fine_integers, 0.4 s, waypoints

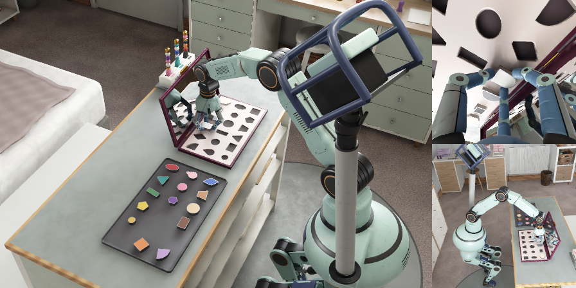R 524 -194 28, 1 -1 -100, 100 6 1, 35, tips 0 -26 146, 22 12 146, -22 13 146. Base. Camera -97 1076 1272, 30 -66 -69, -90 -44 2
52424,-19415,2839,21432,22805,-23,3537,0,-2628,14575,2209,1242,14598,-2203,1269,14618,0,0,0

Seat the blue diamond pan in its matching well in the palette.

52424,-19415,3839,21492,22852,193,3638,0,-2724,14567,2344,1314,14594,-2332,1333,14604,-2,8,0
